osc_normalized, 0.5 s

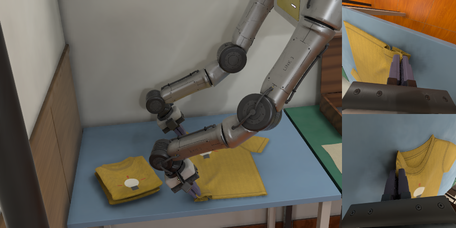R 417 -203 31, -54 0 -84, -84 0 54, 4. L 418 178 32, -53 0 -85, 85 0 -53, 4. Base. Camera 544 1344 907, -5 -89 -45, -99 9 -7

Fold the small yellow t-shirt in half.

[0.109, 0.002, 0.004, -0.002, -0.040, 0.001, 0.98, 0.108, 0.001, 0.004, -0.002, -0.037, 0.001, 0.95, 0.000, 0.000, 0.000]
